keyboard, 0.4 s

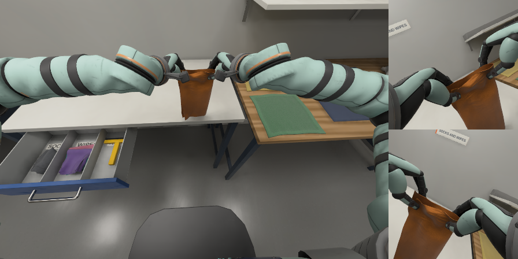R 54 248 384, -43 84 32, -5 -38 92, 0, tips 14 35 103, 18 47 104, 4 47 104. L -33 249 380, 39 85 37, 5 38 -92, 0, tips 13 -36 103, 17 -48 105, 4 -47 104. Base. Head -3 45. Camera 1312, 1 82 57, 100 -1 0

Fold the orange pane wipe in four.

R> d1 f28 s25 L> d1 f28 s25
